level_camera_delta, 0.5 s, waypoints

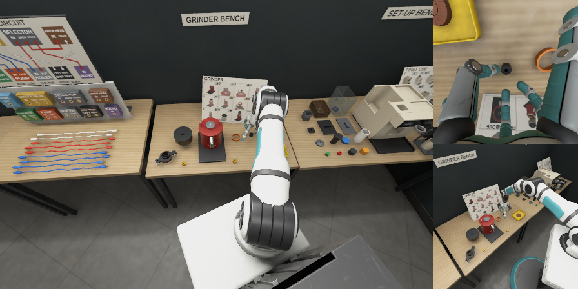R 233 936 780, 0 100 0, -57 0 82, 46, tips 0 -31 146, 113 -36 129, 18 25 146, -18 25 147, -113 -36 129. Base. Camera 1007, 0 82 58, 100 0 0

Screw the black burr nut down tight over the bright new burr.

R498529501500500500491t500506498i497501503m498496498r504495498l503500502 B500500500
